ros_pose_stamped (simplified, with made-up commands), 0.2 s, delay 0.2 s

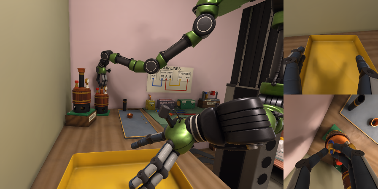R 670 -582 221, -1 1 -100, -63 78 1, 9, tips 0 -15 146, 12 14 147, -12 8 146. L 565 268 150, 81 -12 -58, -16 -99 -3, 126, tips 0 75 145, 12 -74 147, -12 -74 147. Base. Camera 640 551 361, -25 -95 -18, -97 25 6
right_pose: {position: {x: 0.6699, y: -0.5821, z: 0.2210}, orientation: {x: 0.335, y: -0.942, z: -0.005, w: 0.006}}
right_gripper: {position: 0.0091}
right_thumb: {thumb_x: 0.0000, thumb_y: -0.0151, thumb_z: 0.1456}
right_index: {index_x: 0.0115, index_y: 0.0142, index_z: 0.1470}
right_middle: {middle_x: -0.0115, middle_y: 0.0081, middle_z: 0.1463}
left_pose: {position: {x: 0.5646, y: 0.2676, z: 0.1495}, orientation: {x: 0.884, y: -0.078, z: 0.460, w: 0.025}}
left_gripper: {position: 0.1261}
left_thumb: {thumb_x: 0.0000, thumb_y: 0.0752, thumb_z: 0.1454}
left_index: {index_x: 0.0115, index_y: -0.0741, index_z: 0.1465}
left_middle: {middle_x: -0.0115, middle_y: -0.0741, middle_z: 0.1465}
base: {forward: 0.0000, left: 0.0000, turn_left: 0.000}

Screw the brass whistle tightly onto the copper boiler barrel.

right_pose: {position: {x: 0.6693, y: -0.5833, z: 0.2132}, orientation: {x: 0.177, y: -0.984, z: -0.002, w: 0.003}}
right_gripper: {position: 0.0000}
right_thumb: {thumb_x: 0.0000, thumb_y: -0.0052, thumb_z: 0.1416}
right_index: {index_x: 0.0115, index_y: 0.0047, index_z: 0.1435}
right_middle: {middle_x: -0.0115, middle_y: -0.0008, middle_z: 0.1429}
left_pose: {position: {x: 0.5645, y: 0.2672, z: 0.1497}, orientation: {x: 0.884, y: -0.078, z: 0.460, w: 0.025}}
base: {forward: 0.0001, left: -0.0001, turn_left: 0.000}
